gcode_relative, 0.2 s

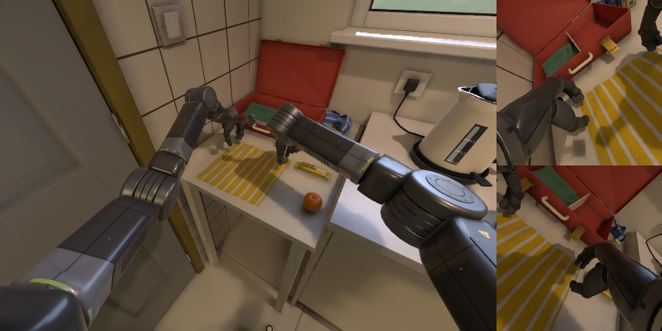R 658 34 883, 1 3 -100, 98 -22 0, 34, tips 15 22 124, 23 71 125, 6 71 125, -10 41 66, -21 39 59. L 721 223 883, -2 -4 -100, -93 37 0, 35, tips 15 -22 125, 24 -72 125, 6 -72 126, -10 -40 66, -21 -39 60. Base. Head 13 38. Camera 122 21 1336, 71 18 -68, 23 -97 -2

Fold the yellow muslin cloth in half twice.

T1 G91 G1 X-0.8 Y0.9 Z6.0 A0.0 B0.0 C0.0 S34.1
T2 G91 G1 X-1.4 Y0.9 Z6.6 A0.0 B0.0 C0.0 S34.9
